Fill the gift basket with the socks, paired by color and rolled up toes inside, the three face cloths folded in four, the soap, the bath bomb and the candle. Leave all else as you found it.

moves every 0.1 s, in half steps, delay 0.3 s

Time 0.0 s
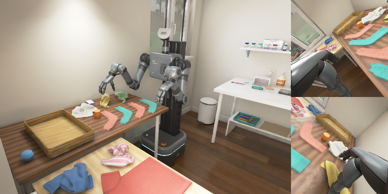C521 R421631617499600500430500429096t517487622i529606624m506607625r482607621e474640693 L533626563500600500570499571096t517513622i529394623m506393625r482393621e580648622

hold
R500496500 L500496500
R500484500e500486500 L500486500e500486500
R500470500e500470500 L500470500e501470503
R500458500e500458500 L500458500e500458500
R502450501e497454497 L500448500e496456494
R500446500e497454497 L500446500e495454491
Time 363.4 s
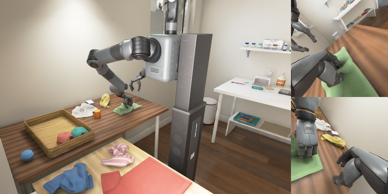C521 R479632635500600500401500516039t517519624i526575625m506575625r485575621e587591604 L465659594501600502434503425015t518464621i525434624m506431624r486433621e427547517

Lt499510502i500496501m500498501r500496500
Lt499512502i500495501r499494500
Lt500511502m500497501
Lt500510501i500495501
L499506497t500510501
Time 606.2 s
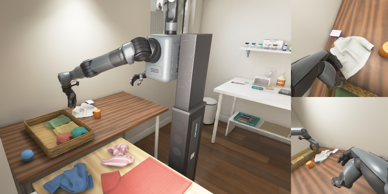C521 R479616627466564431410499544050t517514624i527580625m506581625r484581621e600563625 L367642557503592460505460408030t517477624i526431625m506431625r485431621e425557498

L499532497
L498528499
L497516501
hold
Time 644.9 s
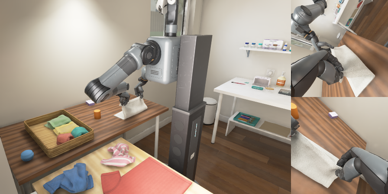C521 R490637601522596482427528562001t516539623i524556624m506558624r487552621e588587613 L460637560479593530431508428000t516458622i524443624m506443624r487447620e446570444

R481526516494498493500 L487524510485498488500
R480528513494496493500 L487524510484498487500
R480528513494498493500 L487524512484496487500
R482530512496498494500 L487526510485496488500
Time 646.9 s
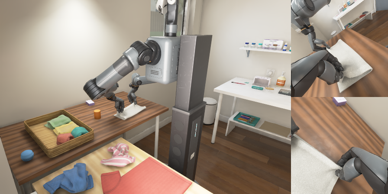C521 R478655610536589473429545554001t516539623i524555624m506557624r487552621e569590615 L453654565505600496437500423000t516458622i524443624m506443623r487447620e437576466

R500500500
hold
Rt502511496
Rt502508498i500495499m500498500r500501500 Lt501495499i500505499m500502500r500499500
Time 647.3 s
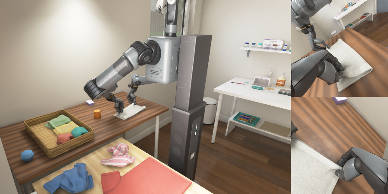C521 R477656610537588472430547554001t516539623i524555624m506557624r487552621e567590615 L453655565508599493438500422000t516458622i524443624m506443624r487447620e437577468

R499498502t501500500i500501500m500501500r499506500 L499500497t501503501i500500499m500498501r500495501
R499498502502500501500t501495501i500505501m500503501r499508500 L498500495t500508502i500497500m500497501r499493500
R499496502 L498500495502500501500t501508501
R500498500501500503500t500492501i501508501m500505501r499507500 L497498497t500510501i501494501m500495500r499494500
R497498501501500503500t500496500i500503500m500502500r500503500 L497498497t500505500i500497500m500498500r500497500
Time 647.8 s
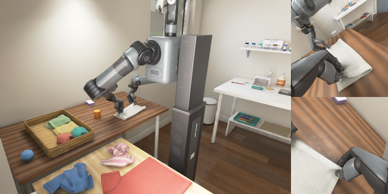C521 R477656610537589472430546554003t516538623i524556624m506558624r487555621e567590615 L452655564508599493438500422001t517460622i524442624m506442624r487444621e437576468

Rt500494500i501505500m500505500r500506500 L499498497499500502500t500506500i501495500m500494500r500494500
R499498502501500503500t500499500i500501500m500501500r500501500 L499498497501500503500t500502500i500498500m500498500r500498500
R499496502505498504500t500494500i500505500m500506500r500505500 L498496495t500506500i501494500m500494500r499494500
R497492503506498507500t500498500i500502500m500502500r500501500 L498494495501500503500t500503500i500497500m500497500r500497500
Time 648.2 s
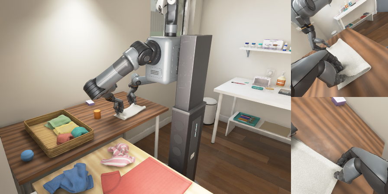C521 R476655611535589473429545554015t517531624i525563625m506562625r486563621e567590615 L452655563507600494438500422015t517469623i525437624m506438625r486437621e437576467

R497492503506498507500t500494500i501506500m500506500r499506500 L497492497501500503500t500507500i501493500m500493500r499493500
R496492505505498509500t500498500i500501500m500501500r500502500 L497492497501500503500t500502500i500498500m500498500r500498500
R496492505505498509500t500494500i501506500m500506500r499506500 L497490497503500503500t500507500i501494500m500493500r499494500
R497490507505498509500t500498500i500501500m500501500r500501500 L498488495t500502500i500498500m500498500r500498500
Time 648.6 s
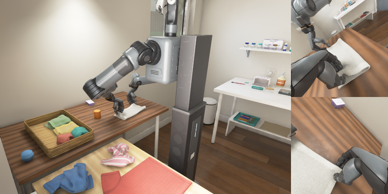C521 R476654611532591476427540555023t517527624i525567625m506567625r486567621e568590615 L451654563506600495438500422025t517474623i525432624m506432625r486432621e437575465

R500478504506492511500t500495500i501505500m500505500r500505500 L498476495503496503500t500507500i501493500m500493500r499493500
R503466503507486514500t500499500i500501500m500501500r500501500 L498464495503492503500t500502500i500498500m500498500r500498500
R506458502509482514500t500495500i500505500m500505500r500505500 L498458495503490503500t500507500i501493500m500494500r499493500
R506458502509482514500t500498500i500501500m500502500r500501500e534478518 L498456495503490503500t500502500i500498500m500498500r500498500
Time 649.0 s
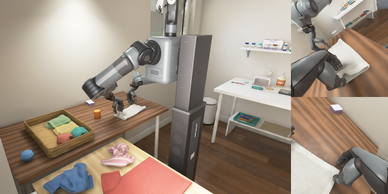C521 R475652613527594480423533555032t517522624i526571625m506571625r485571621e570589615 L450652562504600497438500421036t517479623i526427624m506427625r485427621e437574463

R505458504509482516500t500495500i500505500m500505500r500505500 L498456495503492503500t500507500i501494500m500493500r499494500
R505462504509482516500 L498460495501492503500m500495500
R504476501 L500476496
R502492501501496503500r500501500 L501492498i500498500r500498500
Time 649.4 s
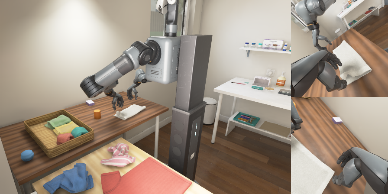C521 R475643613518598490414521546039t517519624i526575625m506575625r485575621e577586618 L450642561501600499444500417046t517484623i526422625m506422625r485421621e436570458

L500498500500500500500
L499500502
hold
hold
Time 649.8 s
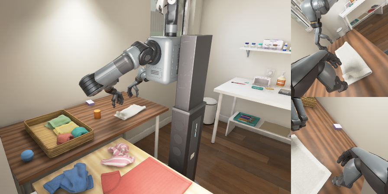C521 R476639614513599495409514540046t517516624i526578625m506578625r485578621e582583620 L450638560500600500447500415055t517489623i527417625m506417625r484417621e436567455

R510484513501498503500 L513508501500502500500
R521470528502496505500t500499500r500501500 L525518503500504500500i500501500m500501500r500501500
R527466534503496508500 L532522506502506501500
R525466534503494508500i500501500m500501500 L532522506502506501500t500499500
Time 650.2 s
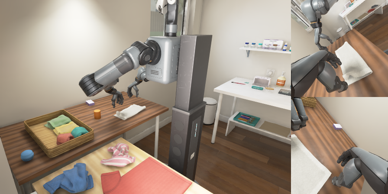C521 R476639614513599494409514540046t517516624i526578625m506578625r485578621e582583620 L450638560500600500446500416056t516489623i527417625m506417625r484417621e436567456

R526466532503494508500 L530522505500504500500
R524466531503494508500 L528522505500504500500
R524472531502496505500 L516522502
R526478532501496503500t500499500r500501500 L506522500
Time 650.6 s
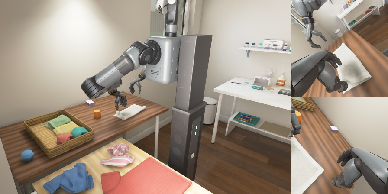C521 R482630622506600498407507536047t517515624i526579625m506579625r485579621e592575623 L457644562500600500443500418055t517489623i527418625m506418625r484418621e438572458

R526482532501496503500 L502520501
R527484530501496503500i500501500m500501500 L500520500
R527484530501496503500 L498520499
R529484531501494503500t500499500 L500520500
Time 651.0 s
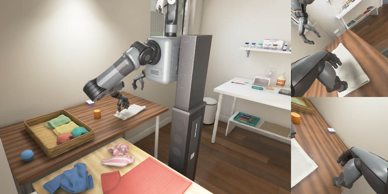C521 R487626628504600499406504533048t517515624i526579625m506579625r485579621e597570624 L459648562500600500442500419054t517489623i527418625m506418625r484418621e439575459

R527482530500494504500 L500520500
R525484529 L500518500
R514490519 L500512500
hold
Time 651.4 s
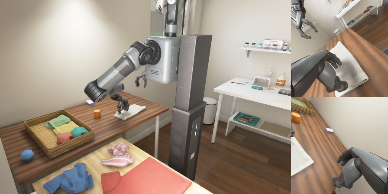C521 R492622635501600500404501530049t517514624i527580625m506580625r484580621e604561625 L459652562500600500442500419054t517489623i527418625m506418625r484418621e440576459

hold
hold
L500504500
L502510501
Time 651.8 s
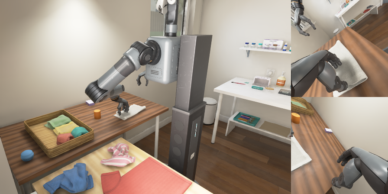C521 R495620638500600500404500529050t516514624i527580625m506580625r484580621e607556625 L459654562500600500442500419054t517489623i527418625m506418625r484418621e441577460

L502508501498502499500
hold
L498500499500500500500
L500502500
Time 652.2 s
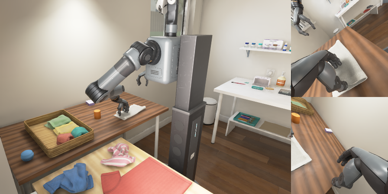C521 R495620638500600500404500529050t516514624i527580625m506580625r484580621e607556625 L460656562500600500441500419054t517489623i527418625m506418625r484418621e441578461

hold
L500502500
L500504500
L500506500
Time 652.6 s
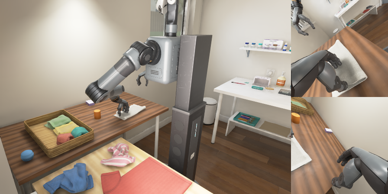C521 R495620638500600500404500529050t516514624i527580625m506580625r484580621e607556625 L460656562500600500441500419054t517489623i527418625m506418625r484418621e441578461

L500506500
L500506500
L500506500
L500506500
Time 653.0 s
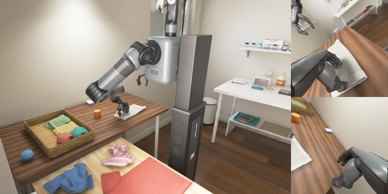C521 R495620638500600500404500529050t516514624i527580625m506580625r484580621e607556625 L459657562500600500441500419054t517489623i527418625m506418625r484418621e441578461

L500506500
hold
hold
R500500500
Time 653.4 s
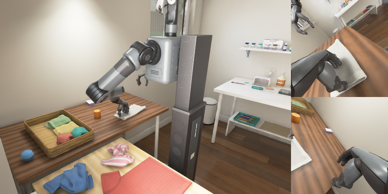C521 R495620638500600500404500529050t516514624i527580625m506580625r484580621e607556625 L460658562500600500441500419054t517489623i527418625m506418625r484418621e441579461

L499504497t500498500i500501500r500504500
Lt501493500i500504500m500502500r501506500
L498504495t501487499i499507500m500504500
L497506492t501485498i499509499m500505499r500504500
L495506491t501487498i499509499m500506499r500504500
L494504493t500490498i499509499m500506499r500505500
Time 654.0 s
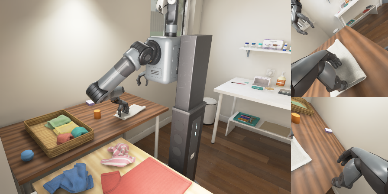C521 R495620638500600500404500529050t516514624i527580625m506580625r484580621e607556625 L460658562500600500441500419046t517483623i527421625m506419624r485423621e441579461

L494504493m500506500r500505500
L494506493t500495499i499507499m500505500r500505500
L497506492t500496500i500506499m500505500r500504500
L495506491t500496500i500505500m500504500r500504500
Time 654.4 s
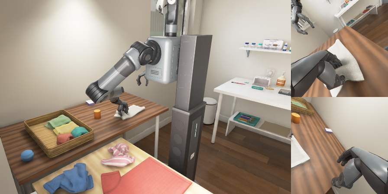C521 R495620638500600500404500529050t516514624i527580625m506580625r484580621e607556625 L459658561500600501441501419027t518470621i526428624m506425623r485427621e441578460

L495506491t500496500i500504500m500503500r500503500
L495506491t500496500i500504500m500504500r500504500
Li500505499m500504500r500504500
L496506494497500501500t500497499i500505499m500504500
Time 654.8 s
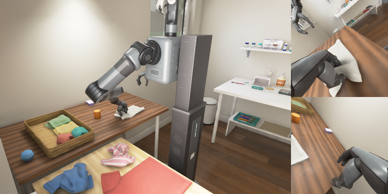C521 R495620638500600500404500529050t516514624i527580625m506580625r484580621e607556625 L458658560500600501441501419017t518465621i525434623m506431623r486432621e441578460

L495506491t500496499i500505499m500503500r500503500
L495506491i500505499m500503500
L495508491t501496499r500502500
L495506491t501496499i500505499m500503500r500502500
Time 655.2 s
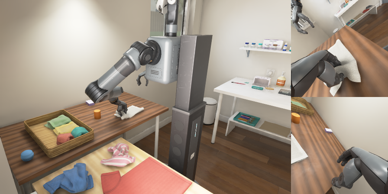C521 R495620638500600500404500529050t516514624i527580625m506580625r484580621e607556625 L458658560500600500441500419011t517463621i525436623m506435623r486437621e441577459

hold
L496508494t501495499i500505499
Li500506499m500502500r500501500
L498506495r500501500
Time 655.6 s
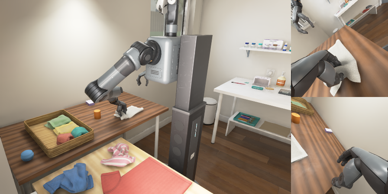C521 R495620638500600500404500529050t516514624i527580625m506580625r484580621e607556625 L457658559500600500441500419009t517463621i525437623m506436623r486439621e441576459

Lt501494499m500503500r500502500
Lt501494498i499506498
L498508495m500503499
Lt501493498i499507498m500503499r500502500
L498506495
Lr500501500
hold
L497508497m500503500
hold
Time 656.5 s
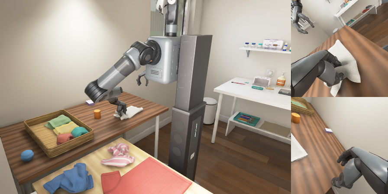C521 R495620638500600500404500529050t516514624i527580625m506580625r484580621e607556625 L457658558500600500441500419007t517462622i525438624m506438624r486442621e441576458

hold
L500492500497498501500i499507499m500503499r500501500
L503476503495498502500t501493498
L506466507495498502500t501492498i499507498m500504499
L505462509496498505500i499507498r500501500
L508466512496500505500r500501500
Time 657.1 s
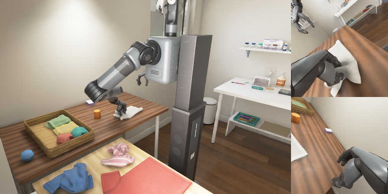C521 R495620638500600500404500529050t516514624i527580625m506580625r484580621e607556625 L457656559499600498442498419006t517462622i525440624m506439624r487443621e440576458

L510472513494500504500t501491497m500504499r500502500
L510476513492500503500i499507498
L509476514494500504500
L509476514494500504500t501490497i499508498r500501500
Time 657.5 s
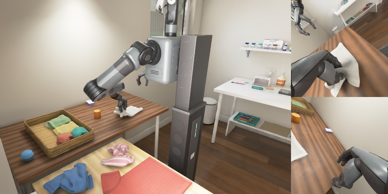C521 R495620638500600500404500529050t516514624i527580625m506580625r484580621e607556625 L458649561496600496443494418005t517462622i525440624m506440624r487444621e439575459

L512478513494500504500m500504499
L515480521491500507500r500501500
L521486530488500508500t501489496r500501500
L522488532486500509500i499508497m500504498r500501500
